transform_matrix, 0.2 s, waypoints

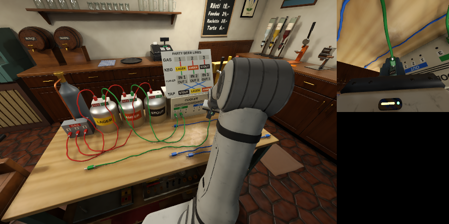R 537 -293 928, 40 -32 -86, 62 79 0, 15. Base. Camera 8 129 1396, 78 -20 -60, -24 -97 0
matrix: -0.677 0.619 0.398 0.537 0.533 0.785 -0.315 -0.293 -0.508 -0.001 -0.862 0.928; gripper: 0.015
base: 0.000 0.000 0.000

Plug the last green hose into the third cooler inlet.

matrix: -0.795 0.387 0.468 0.561 0.333 0.922 -0.198 -0.252 -0.508 -0.001 -0.862 0.908; gripper: 0.000
